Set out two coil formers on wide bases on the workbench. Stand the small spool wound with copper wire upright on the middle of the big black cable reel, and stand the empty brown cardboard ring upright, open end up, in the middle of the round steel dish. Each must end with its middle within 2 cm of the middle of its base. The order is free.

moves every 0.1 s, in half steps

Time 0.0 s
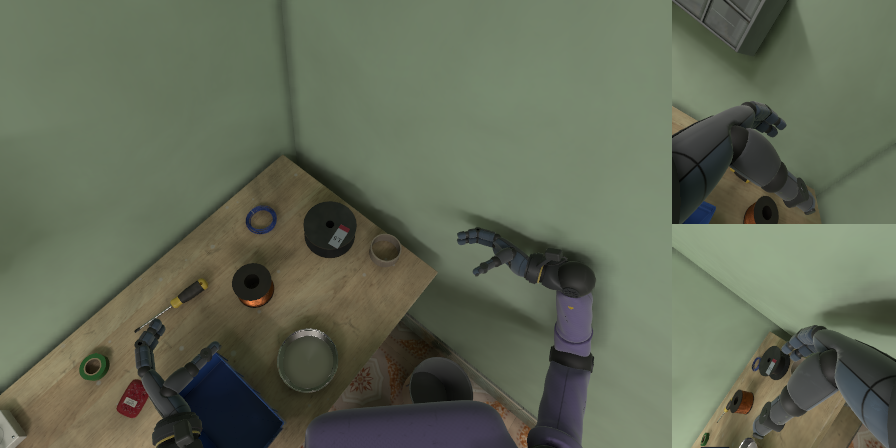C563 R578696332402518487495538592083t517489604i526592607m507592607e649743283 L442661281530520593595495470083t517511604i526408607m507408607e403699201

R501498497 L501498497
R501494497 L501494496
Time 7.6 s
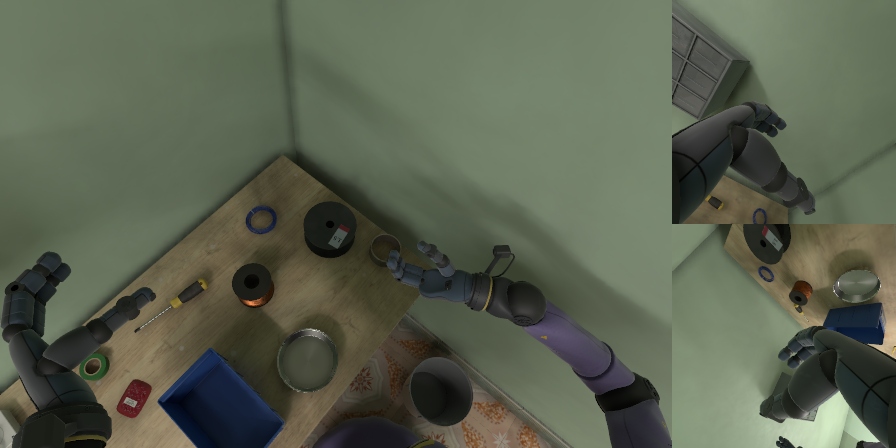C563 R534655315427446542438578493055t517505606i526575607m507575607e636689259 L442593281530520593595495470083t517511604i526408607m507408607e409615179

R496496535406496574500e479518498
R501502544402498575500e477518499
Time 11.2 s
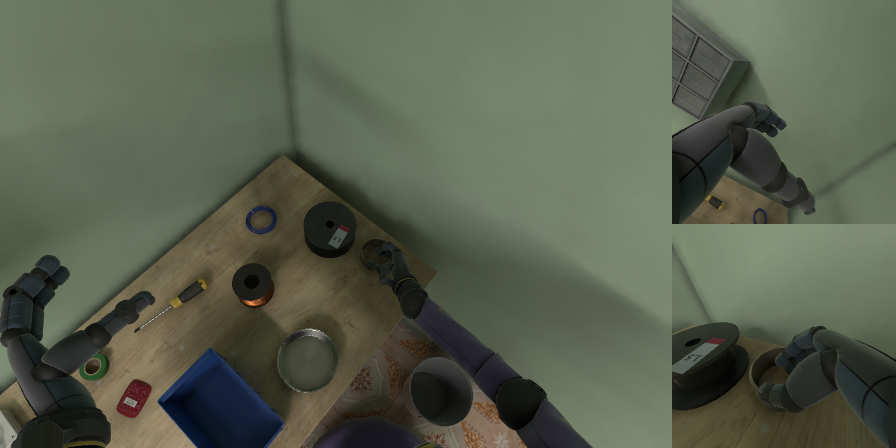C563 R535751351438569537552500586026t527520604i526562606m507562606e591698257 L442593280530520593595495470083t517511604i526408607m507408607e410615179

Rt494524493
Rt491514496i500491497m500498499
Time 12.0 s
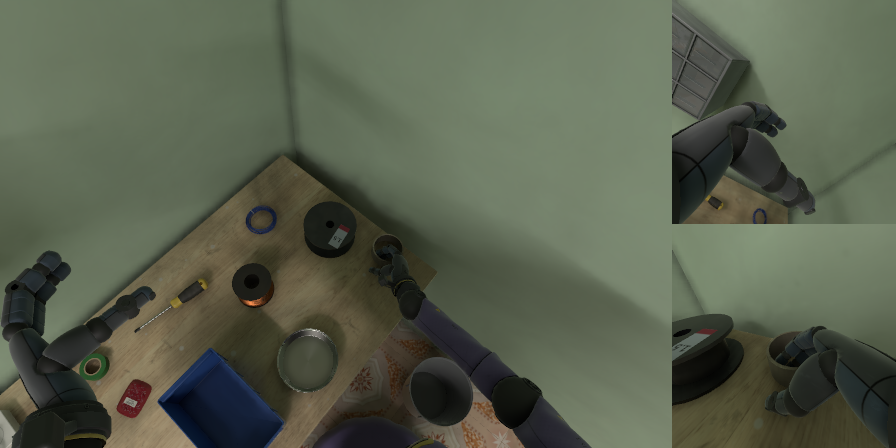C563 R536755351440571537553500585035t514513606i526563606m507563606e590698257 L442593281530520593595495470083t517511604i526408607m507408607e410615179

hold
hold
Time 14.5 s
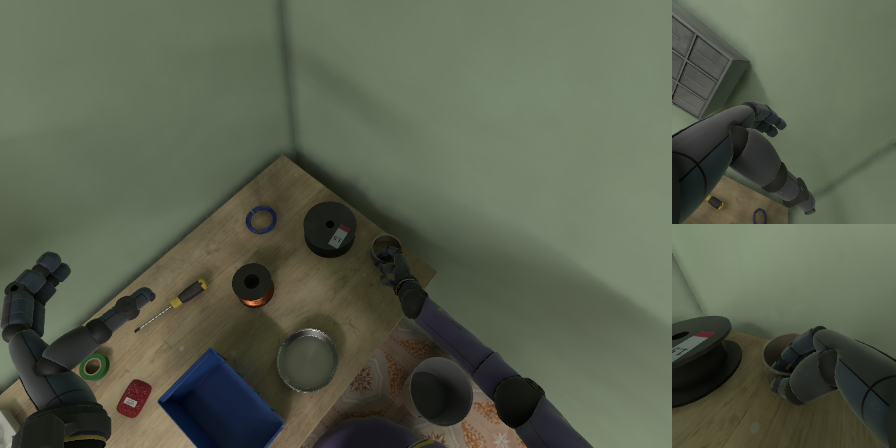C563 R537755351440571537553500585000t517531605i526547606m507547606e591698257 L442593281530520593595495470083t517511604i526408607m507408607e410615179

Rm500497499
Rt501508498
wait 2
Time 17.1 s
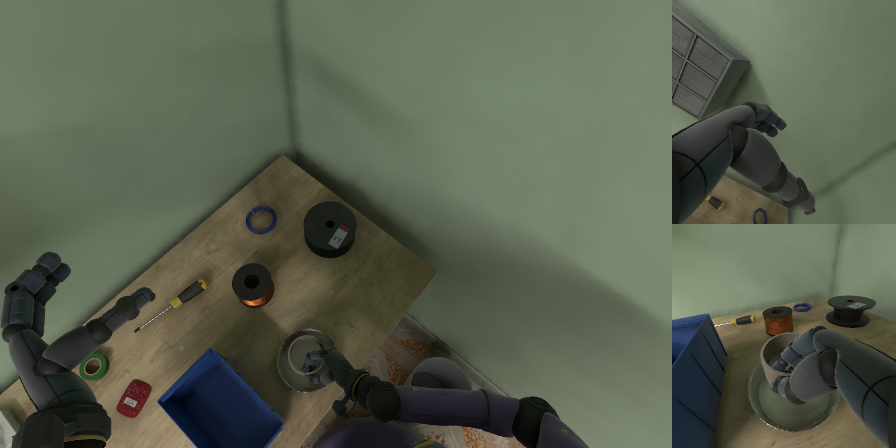C563 R490740276431571485479500598000t517532605i526547606m507547606e601708249 L442594281530520593595495470083t517511604i526408607m507408607e410615179

hold
hold
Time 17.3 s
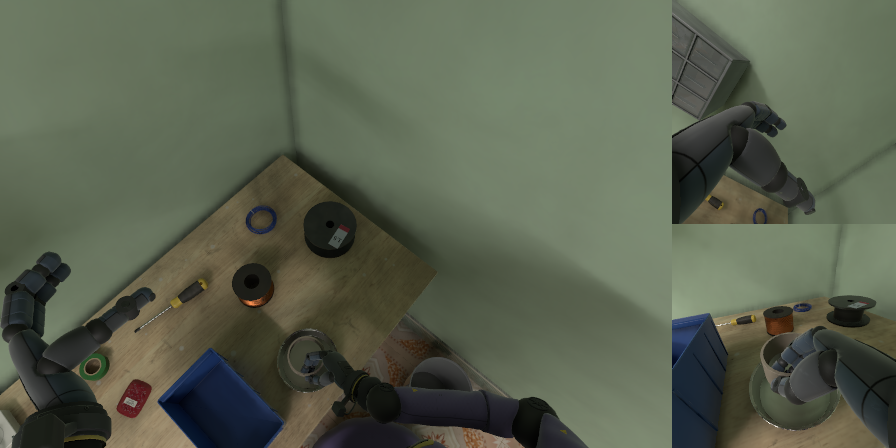C563 R490740275431571485479500598000t517532605i526547606m507547606e601708249 L442593281530520593595495470083t517511604i526408607m507408607e410615179

R502518499
R502536499
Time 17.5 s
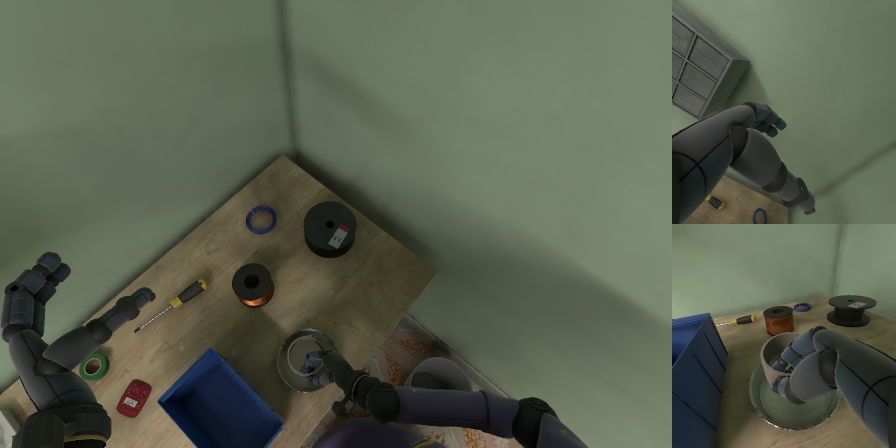C563 R490741275431571485479500598000t517532605i526547606m507547606e600709248 L442593281530520593595495470083t517511604i526408607m507408607e410615179

R502540499
R503532501
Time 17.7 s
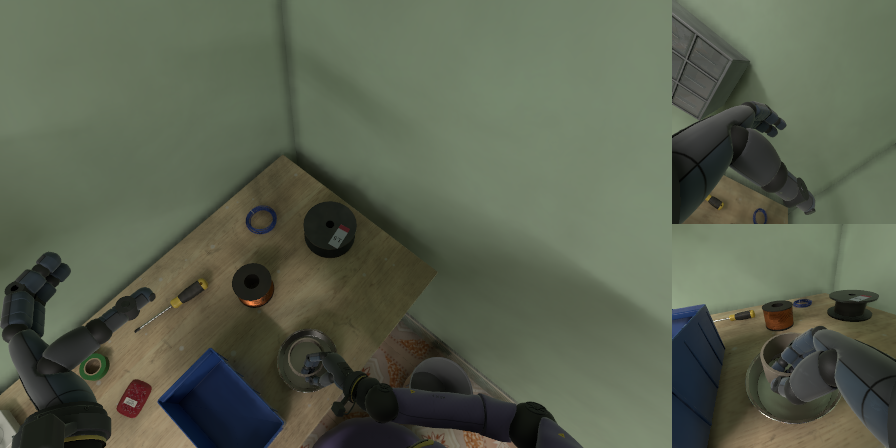C563 R490746275431571485479500598000t517532605i526547606m507547606e600710246 L442594281530520593595495470083t517511604i526408607m507408607e410615179

R502526499
R501520497
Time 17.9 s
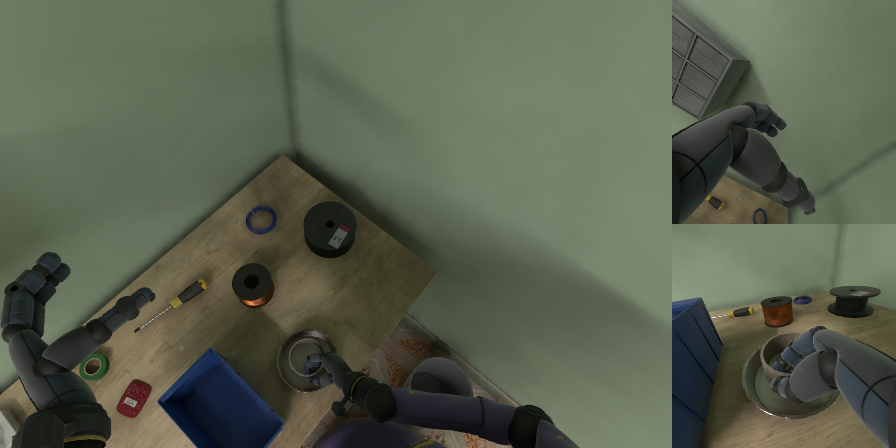C563 R490750276431571485479501598000t517532605i526547606m507547606e599711245 L442593281530520593595495470083t517511604i526408607m507408607e410615179

R501510497
Rt501506498i500496498m500498499
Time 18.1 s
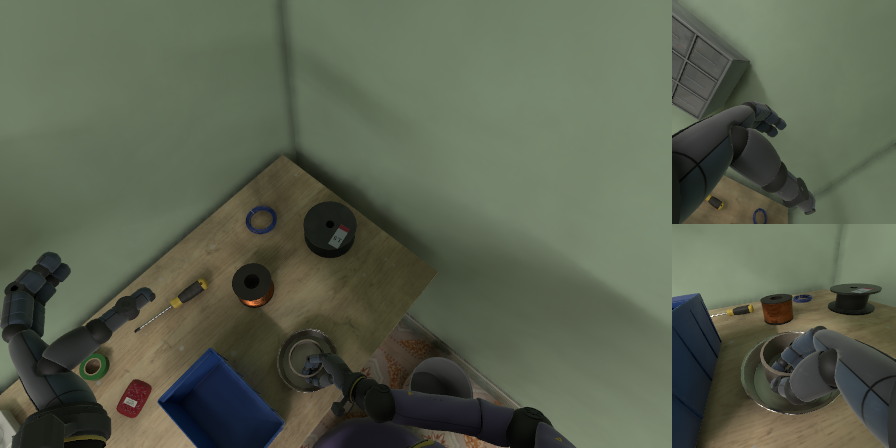C563 R490751275431571485479500598000t517532605i526547606m507547606e599711244 L442593281530520593595495470083t517511604i526408607m507408607e410615179

R502498499t500502500i500499500m500499500
R503498501t500499500i500501500m500501500
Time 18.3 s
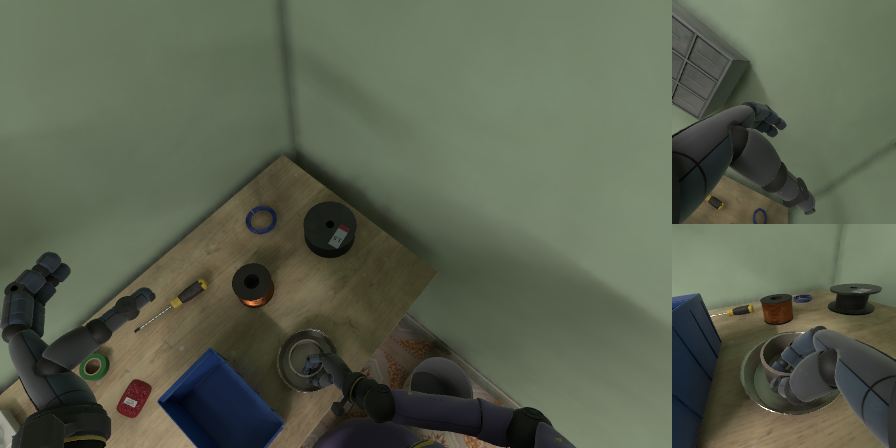C563 R490751276431571485479500598000t517531605i526547606m507547606e599711244 L442593281530520593595495470083t517511604i526408607m507408607e410615179

R503498501t500497500i500503500m500503500
R503498501t500495500i500505500m500505500
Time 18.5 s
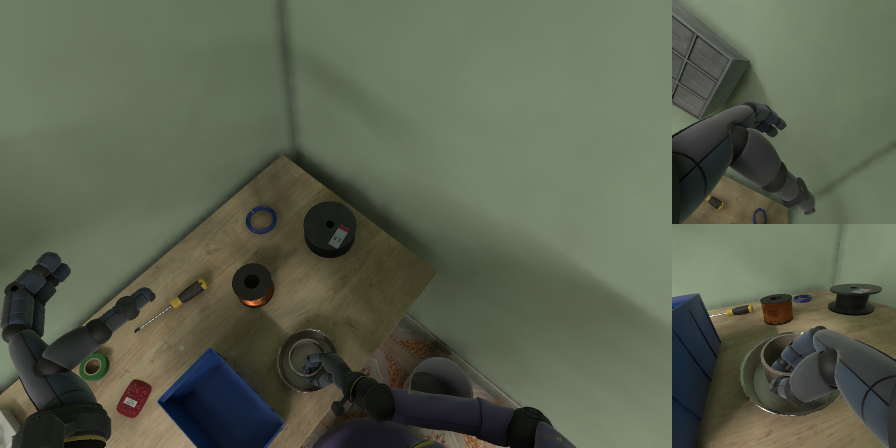C563 R490751276431571485479500598002t517530606i526548606m507548606e599711244 L442593281530520593595495470083t517511604i526408607m507408607e410615179

Rt500492500i500509500m500509500
Rt500494500m500508500
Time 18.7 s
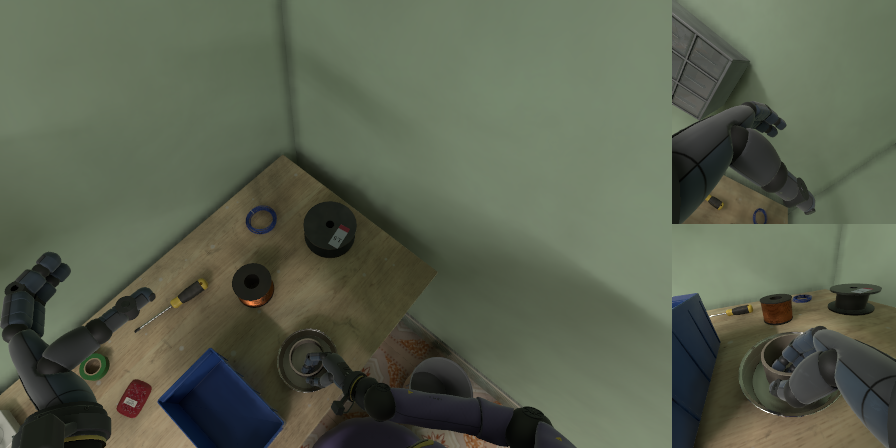C563 R490751276431571485479500598010t517527606i526552606m507552606e599711244 L442594281530520593595495470083t517511604i526408607m507408607e410615179

Rt500497500i500505500m500505500
hold
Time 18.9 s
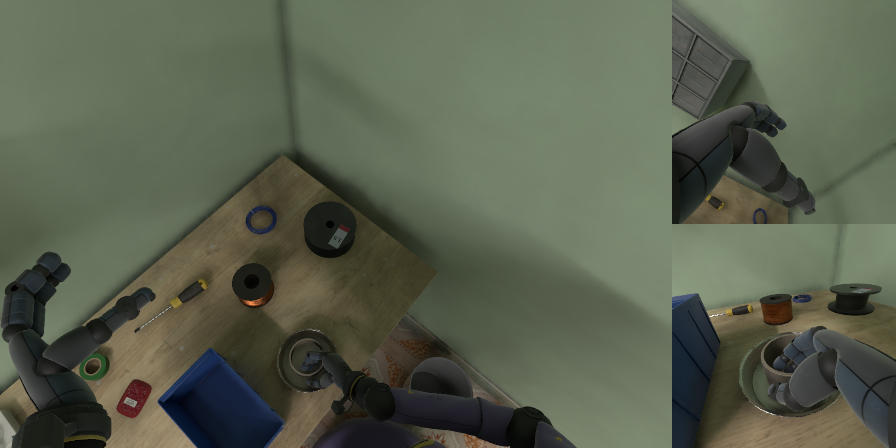C563 R490751276431571485479500598018t517523605i526557606m507557606e599711244 L442594281530520593595495470083t517511604i526408607m507408607e410615179

R502494499
R509478501e509490516
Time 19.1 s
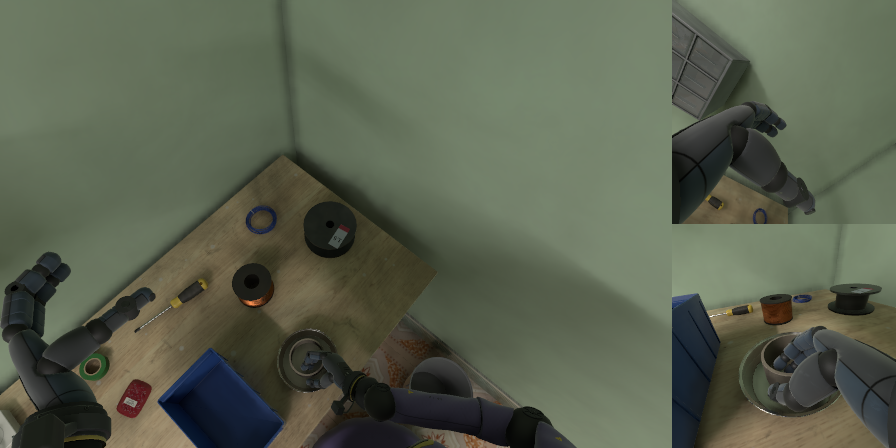C563 R490751276431571485479501598018t517523606i526557606m507557606e599711244 L442594281530520593595495470083t517511604i526408607m507408607e410615179

R516460503e520484523
R521446506e525482526
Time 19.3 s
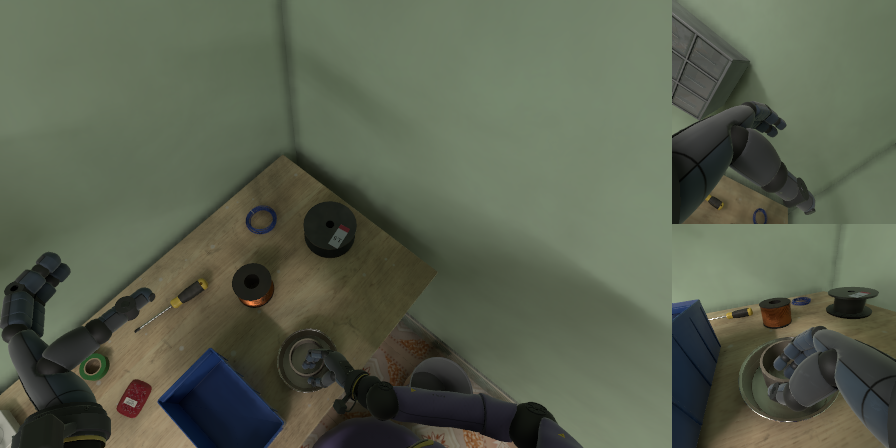C563 R492747277431571485480500598018t517523606i526557606m507557606e601710247 L442593281530520593595495470083t517511604i526408607m507408607e410615179

R525438507e529480526
R534428508e539476530
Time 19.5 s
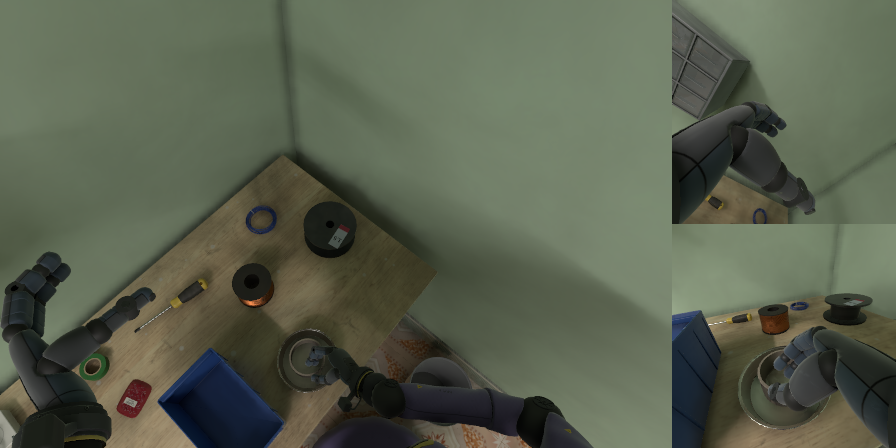C563 R494741278431571485480500598018t517523606i526557606m507557606e604708250 L442593281530520593595495470083t517511604i526408607m507408607e410615179

R544422507e547474529
R552416507e551470530
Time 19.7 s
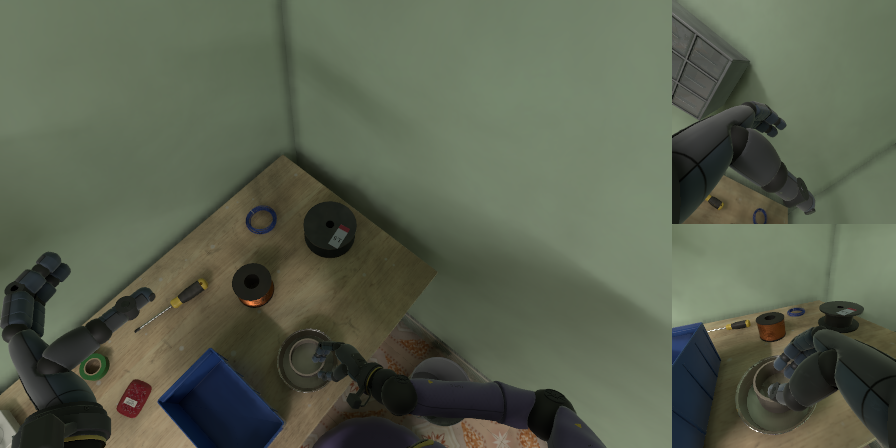C563 R499733279431571485480500598018t517523606i526557606m507557606e609705253 L442594281530520593595495470083t517511604i526408607m507408607e410615179

R556414505e553464529
R554416506e551462528
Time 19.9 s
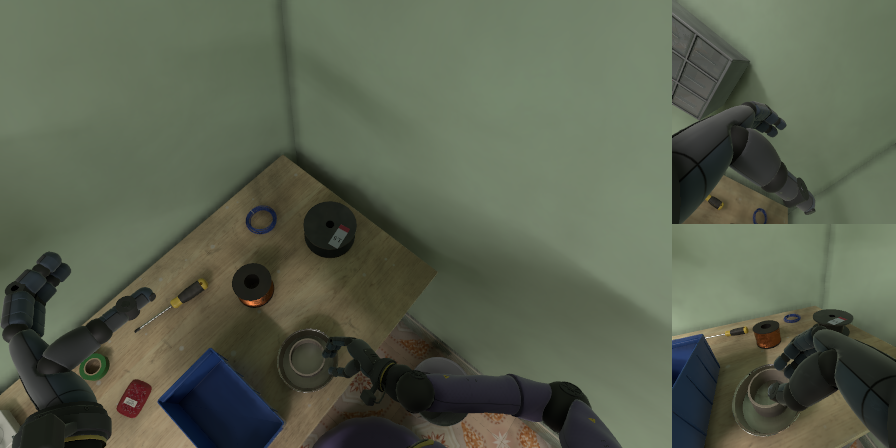C563 R503726279431571485480500598018t517523606i526557606m507557606e615701256 L442594281530520593595495470083t517511604i526408607m507408607e410615179

R550422505e545464524
R539440504e535472516
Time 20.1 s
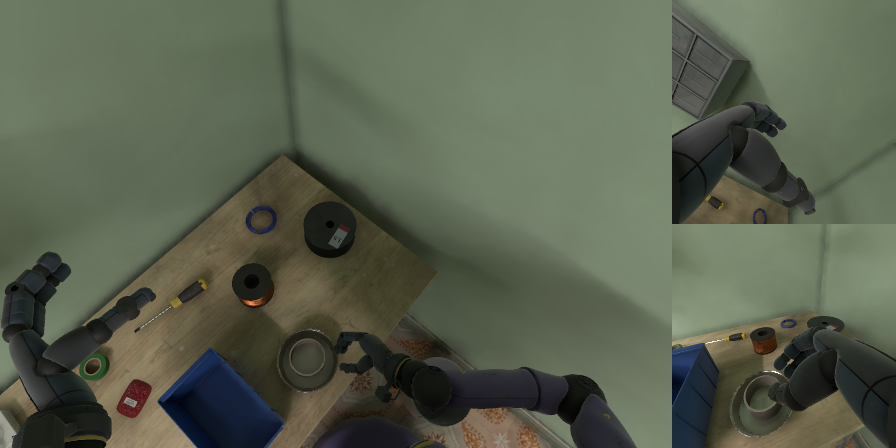C563 R510715281431571485480501598018t517523606i526557606m507557606e620697259 L442593281530520593595495470083t517511604i526408607m507408607e410615179

R526458502e523478512
R513478500
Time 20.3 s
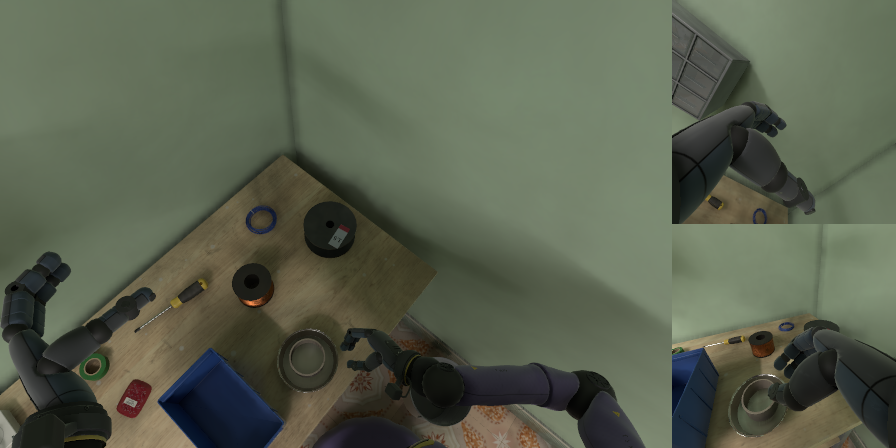C563 R513711281431571485479501598018t517523606i526557606m507557606e622695260 L442593281530520593595495470083t517511604i526408607m507408607e409615179

hold
hold
hold
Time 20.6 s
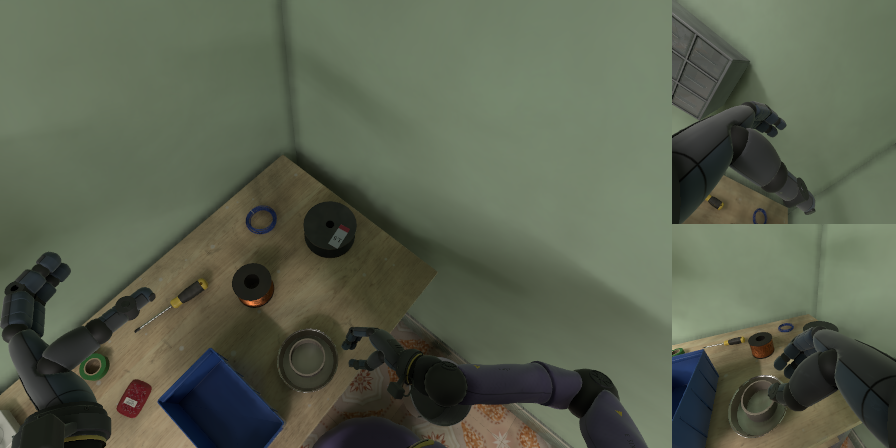C563 R513710281431571485479501598018t517523606i526557606m507557606e623694260 L442593281530520593595495470083t517511604i526408607m507408607e409615179

R503498497
R503502497e495530483 L503502497
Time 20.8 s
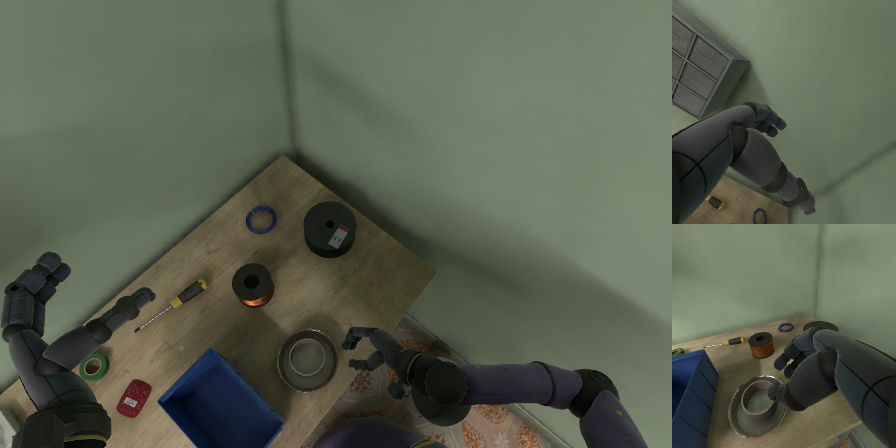C563 R513710281431571485479501598018t517523606i526557606m507557606e623694260 L442594281530520593595495470083t517511604i526408607m507408607e409615179

R502518499e479582454 L504516499e497522509
R502536499e466618433 L502532499e496542514
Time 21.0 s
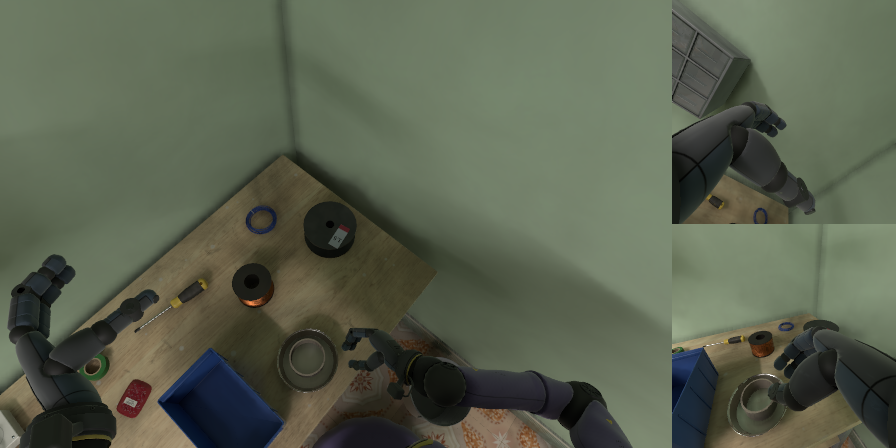C563 R513713281431571485479501598018t517523606i526557606m507557606e621702256 L442596281530520593595495470083t517511604i526408607m507408607e409617180

R504544499e459620429 L502540499e494550514
R504538499e454604435 L503536497500500500500e495548512
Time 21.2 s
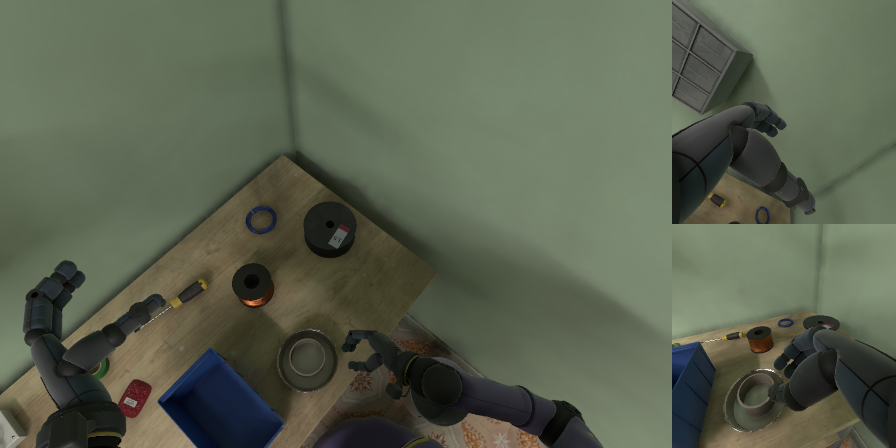C563 R513718281431571485479501598018t517523606i526557606m507557606e617716248 L442601282530520593595495470083t517511604i526408607m507408607e408623181

R504522499e452580442 L503522495e499534509
Re460548452 L502506493
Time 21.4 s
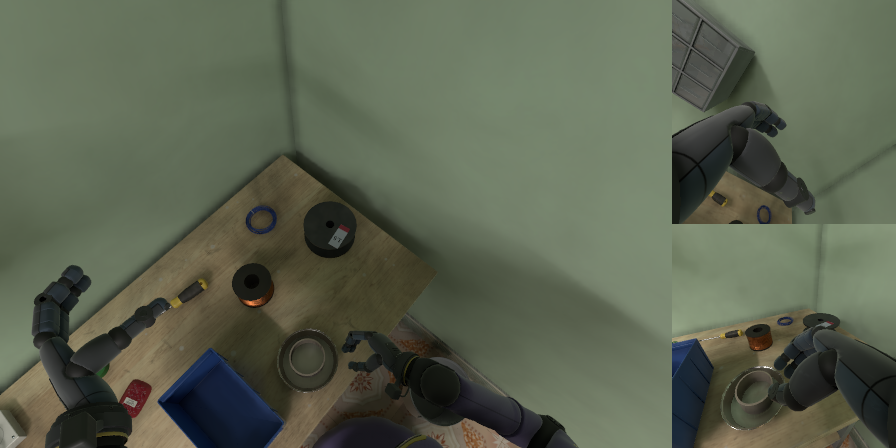C563 R513720281431571485479501598018t517523606i526557606m507557606e612725241 L442604282530520593595494470083t517511604i526408607m507408607e408627182

hold
hold
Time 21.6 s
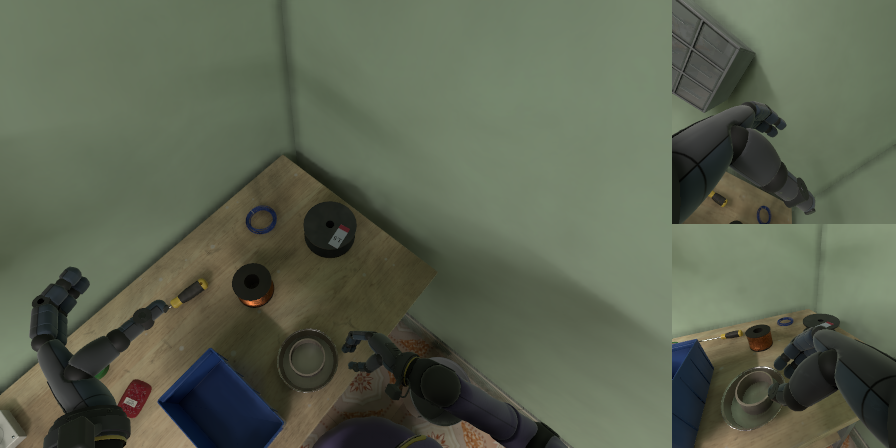C563 R513720281431571485479500598018t517523606i526557606m507557606e609727238 L442603281530520593595495470083t517511604i526408607m507408607e408628182

hold
L504498499
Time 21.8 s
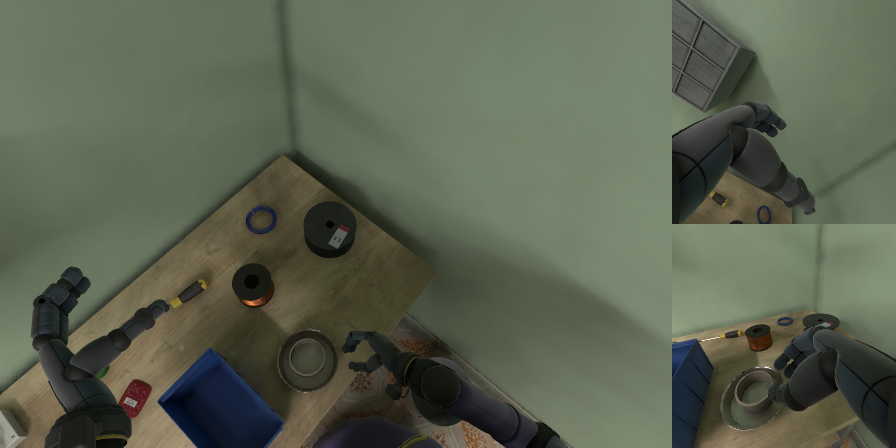C563 R513720281431571485479500598018t517523606i526557606m507557606e609727238 L442603281530520593595495470083t517511604i526408607m507408607e408628182

hold
L499500498
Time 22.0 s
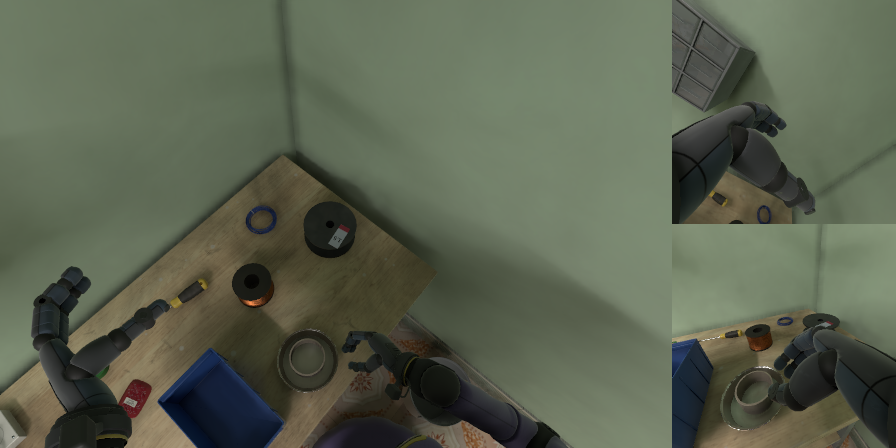C563 R513720281431571485479500598018t517523606i526557606m507557606e609727238 L442603281530520593595495470083t517511604i526408607m507408607e408628182

R501498497 L492504500499498498500
L481512506499496496500
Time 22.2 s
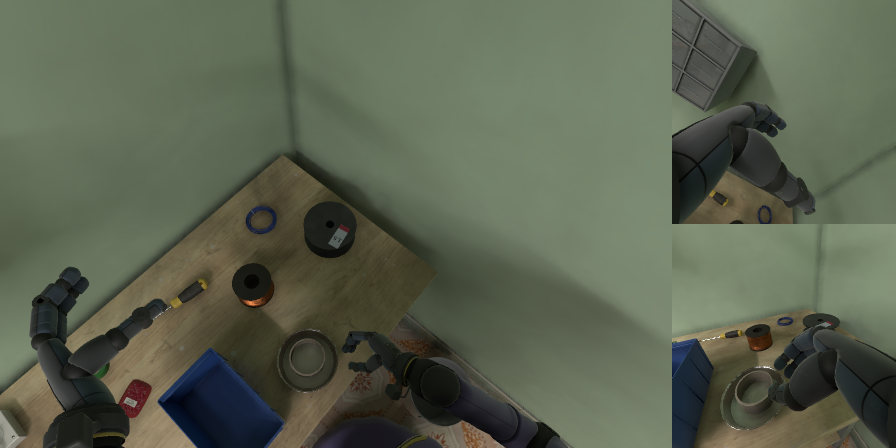C563 R513720281431571485479500598018t517523606i526557606m507557606e609727238 L440604282530520593596493471083t517511604i526408607m507408607e408629183

L472520511498494494500
L463530516497492490500
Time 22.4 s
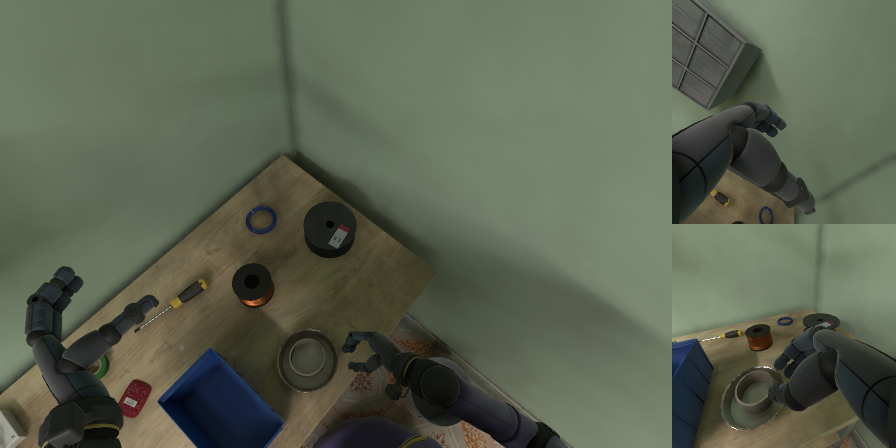C563 R513720281431571485479500598018t517523606i526557606m507557606e609727238 L436607283528520594596491474083t517511604i526408607m507408607e406631184

L457538518496490489500e486536515
L455548523494490489500e486540517
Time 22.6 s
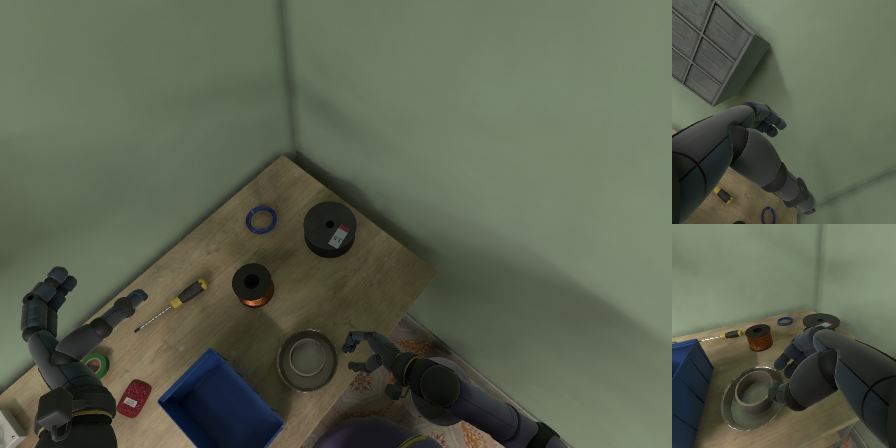C563 R513720281431571485479500598018t517523606i526557606m507557606e609727238 L431612286525520595596486477083t517511604i526408607m507408607e405635186

L454558527494490489500e486548523
L456572533492490488500e486558528
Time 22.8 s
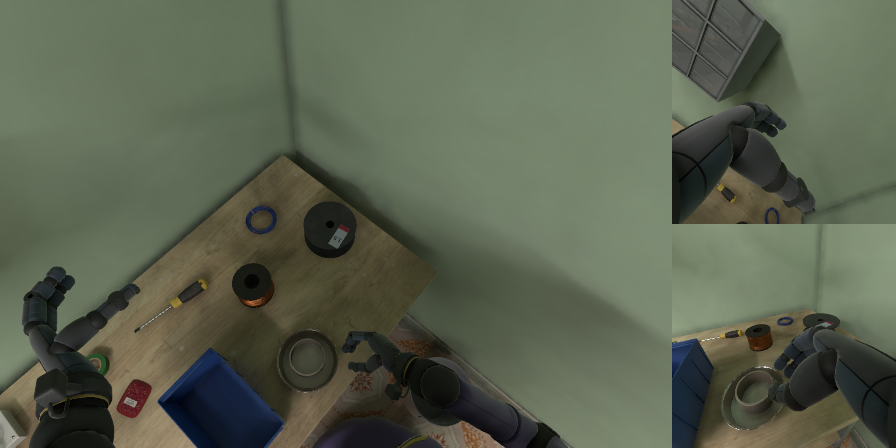C563 R513720281431571485479500598018t517523606i526557606m507557606e609727238 L426620289523522595596481481083t517511604i526408607m507408607e403641188

L461582535489490487500e488564535
L468594539488490487500e491568538
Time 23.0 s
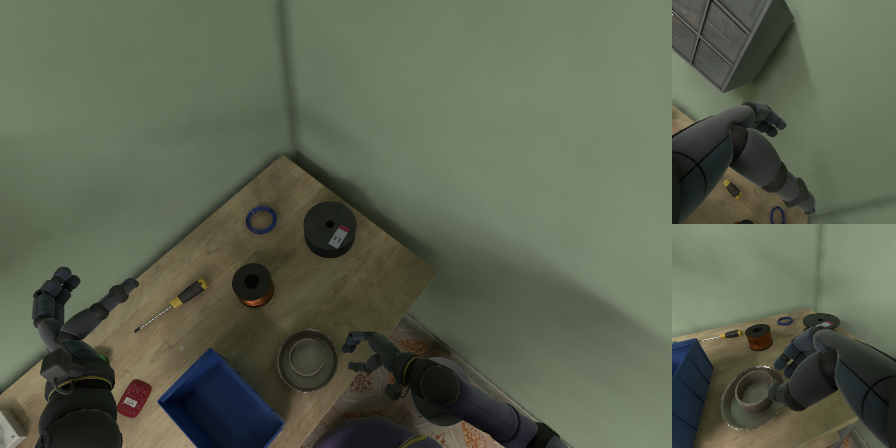C563 R513720281431571485479500598018t517523606i526557606m507557606e609727238 L421629293521525595596476486083t517511604i526408607m507408607e402648192

L478604545488492489500e495572545
L494612548486494490500e500578548
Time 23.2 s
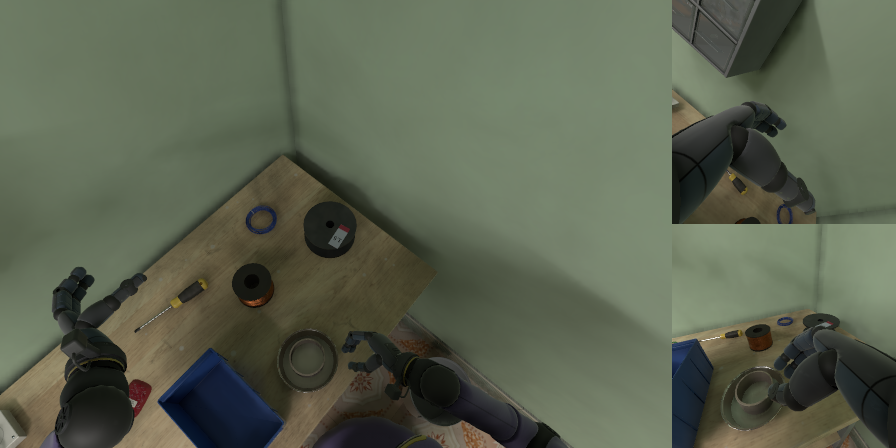C563 R513720281431571485479500598018t517523606i526557606m507557606e609727238 L419639297519527594595472489083t517511604i526408607m507408607e401656197

L511614549484496490500e507576555
L531618551483498493500e517576566
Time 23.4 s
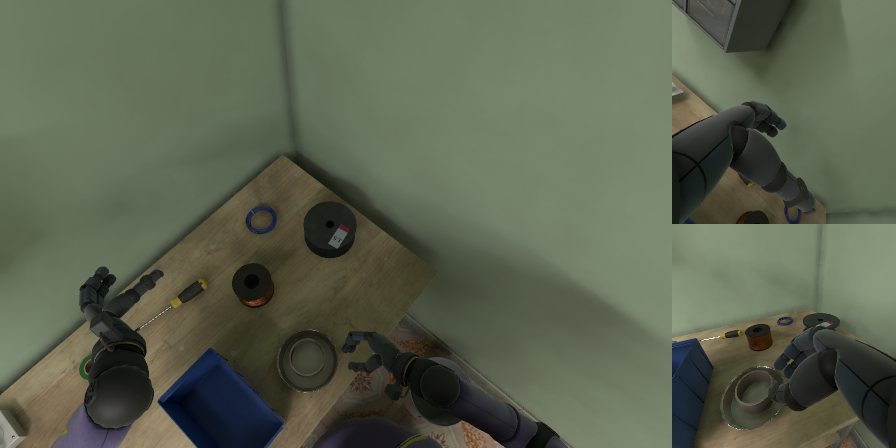C563 R513720281431571485479500598018t517523606i526557606m507557606e609727238 L420652303519532593594468492083t517511604i526408607m507408607e402664202

L548616552482502497500e524576568
L561610546483504499500e529568564
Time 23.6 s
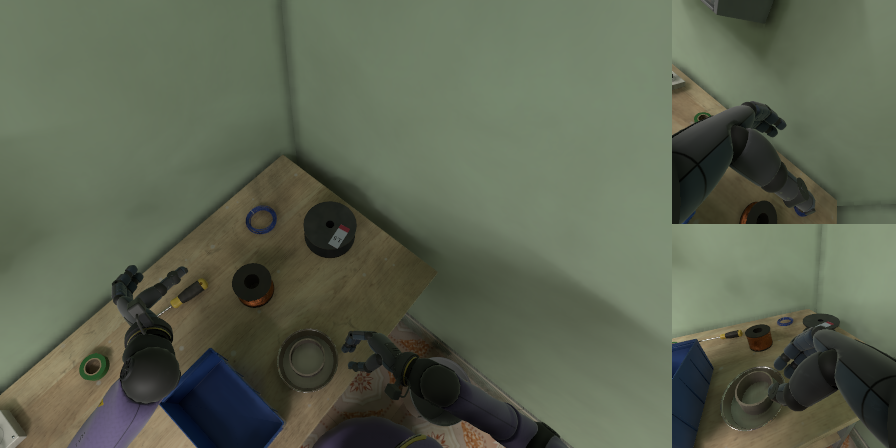C563 R513720281431571485479500598018t517523606i526557606m507557606e609727238 L425665308520538590594466494083t517511604i526408607m507408607e404672209

L565608538484504503500e531558559
L560602531483502505500e529544552
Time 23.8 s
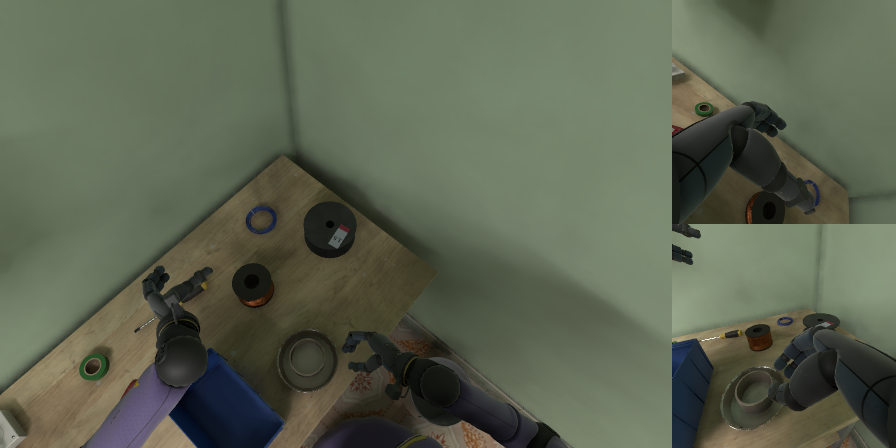C563 R513720281431571485479500598018t517523606i526557606m507557606e609727238 L433680314521545587594467495083t517511604i526408607m507408607e407678216

L549596522482500508500e526532544
L540592513483498512500e522522535
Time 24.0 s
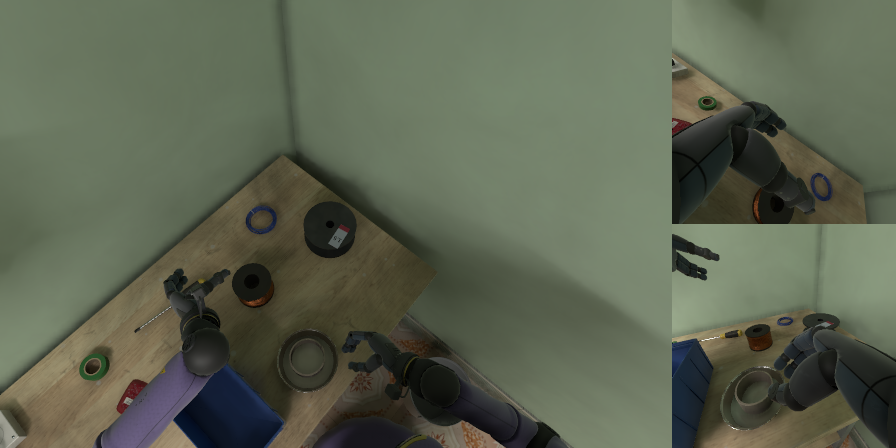C563 R513720281431571485479500598018t517523606i526557606m507557606e609727238 L438691316519552583595469497083t517511604i526408607m507408607e410682220

L535588506483500514500e520520529
L530582501483500514500e517514526
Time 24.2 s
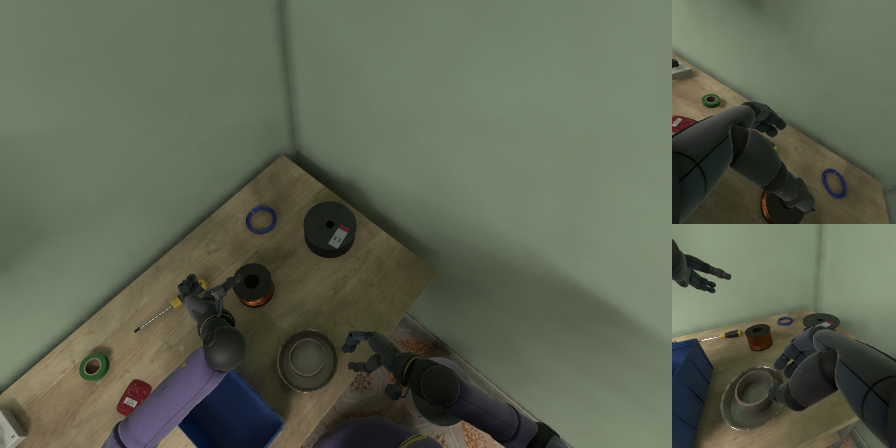C563 R513720281431571485479500598018t517523606i526557606m507557606e609727238 L441701316517558580597474499083t517511604i526408607m507408607e412684223

L529576499486500515500e517512526
L528568495488500516500e516510524
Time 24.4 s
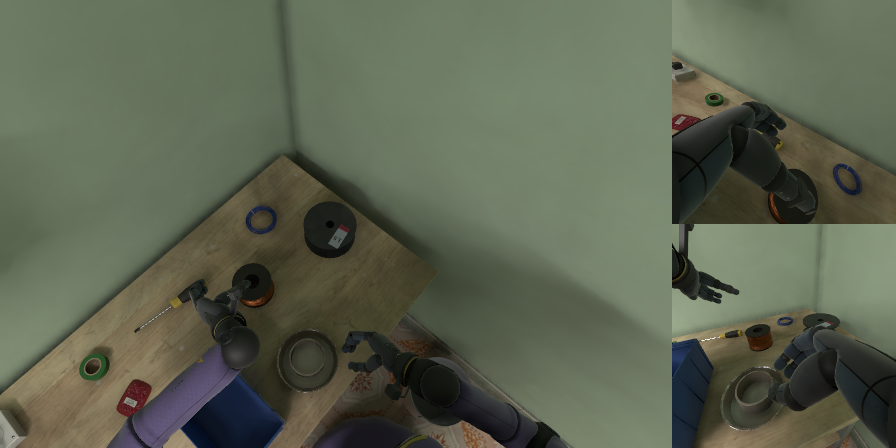C563 R513720281431571485479500598018t517523606i526557606m507557606e609727238 L444710316513562577598480500083t517511604i526408607m507408607e414685226

L527562493488502516500e515510522
L525556492490504516500e515508520
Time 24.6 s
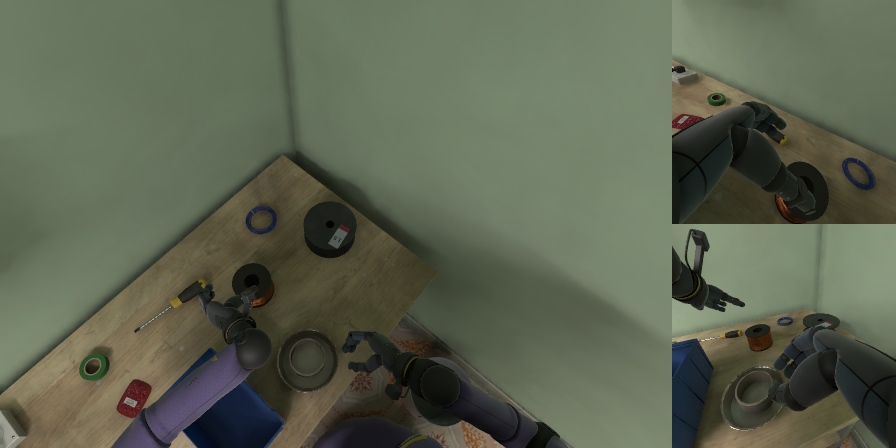C563 R513720281431571485479500598018t517523606i526557606m507557606e609727238 L447717316510566574599486499083t517511604i526408607m507408607e415686228

L520548491492502515500e514508519
L518540490493502513500e514506517
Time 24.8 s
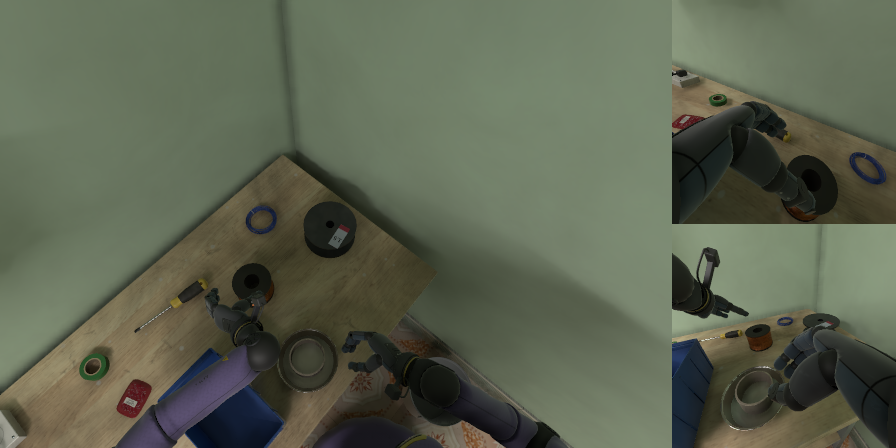C563 R513720281431571485479500598018t517523606i526557606m507557606e609727238 L448722315507569572600491499083t517511604i526408607m507408607e417687230

L516534491495504512500e513506515
L512528492495504510500e510504512
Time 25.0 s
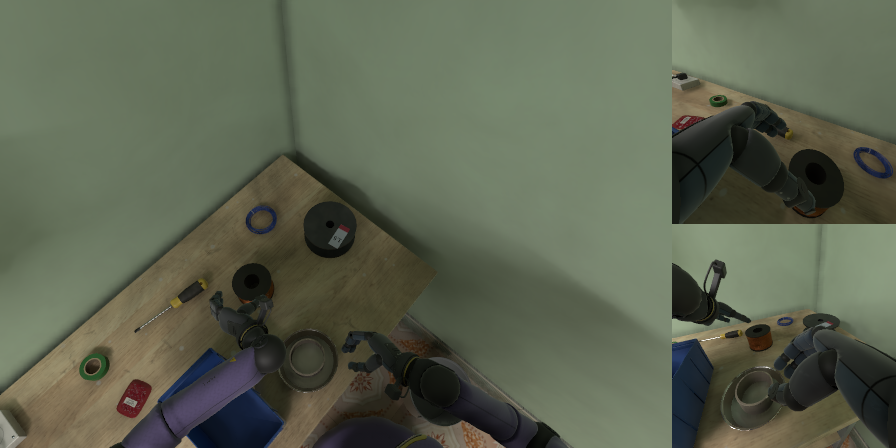C563 R513720281431571485479500598018t517523606i526557606m507557606e609727238 L450726314505570571600495497083t517511604i526408607m507408607e418687232

L510522493497502509500e508504512
L508514493498502507500e507502510
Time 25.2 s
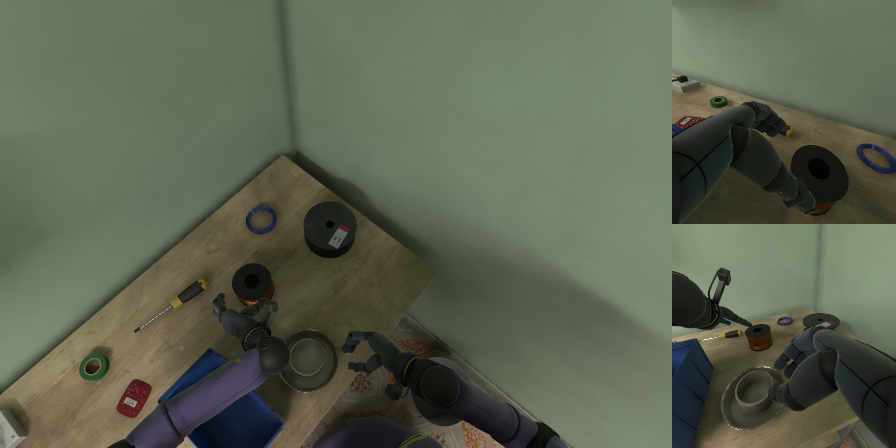C563 R513720281431571485479500598018t517523606i526557606m507557606e609727238 L451729313503571570600498497083t517511604i526408607m507408607e419688233

L507510496499500504500e506502506
L503502497499500503500
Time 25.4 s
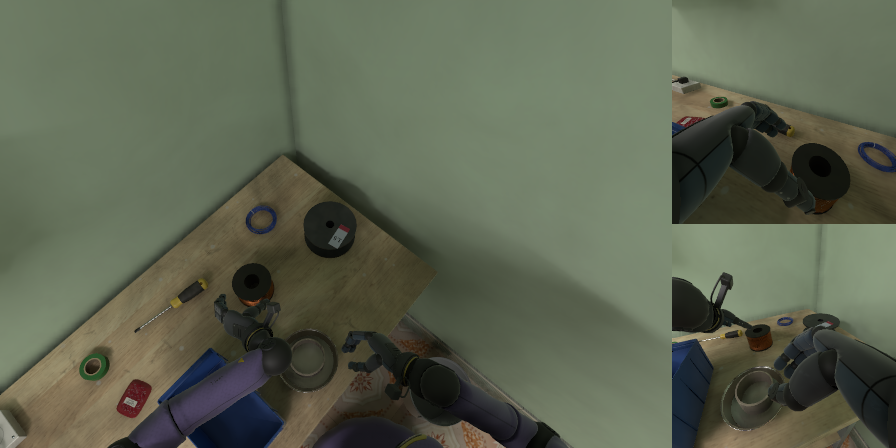C563 R513720281431571485479500598018t517523606i526557606m507557606e609727238 L451729313503571570600500497083t517511604i526408607m507408607e419688233

L503500497
hold
hold
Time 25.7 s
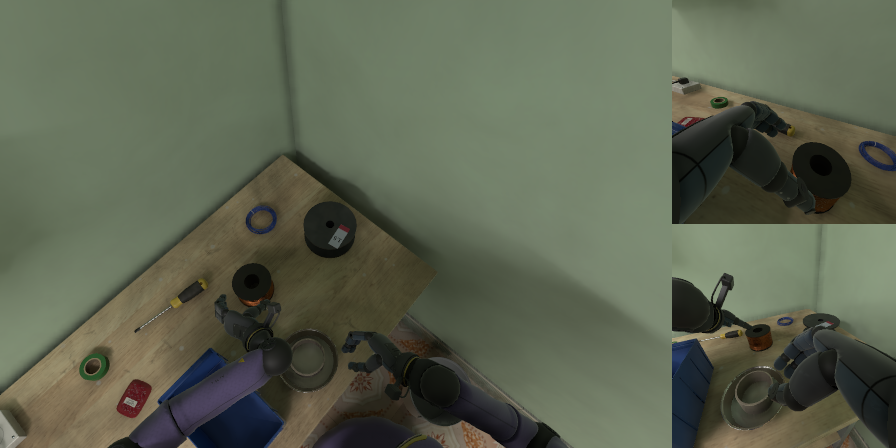C563 R513720281431571485479500598018t517523606i526557606m507557606e609727238 L451730313503572569600500496083t517511604i526408607m507408607e419688233

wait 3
L503494497
hold
